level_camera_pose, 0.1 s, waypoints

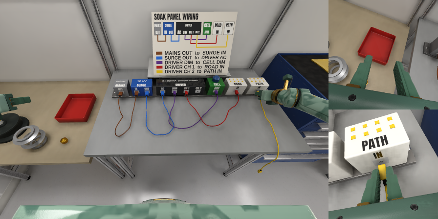R 525 514 515, 2 64 77, 100 0 -3, 12. L -489 327 293, -14 65 75, 98 0 19, 40. Base. Head 0 52. Camera 563, 0 79 62, 100 0 0
R631628379502564577600500497012 L378582323486565575598500519040 B500500500 E500500

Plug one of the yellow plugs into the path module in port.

R631629379503562578600500496000 L378582324486565575598500519040 B500500501 E502497
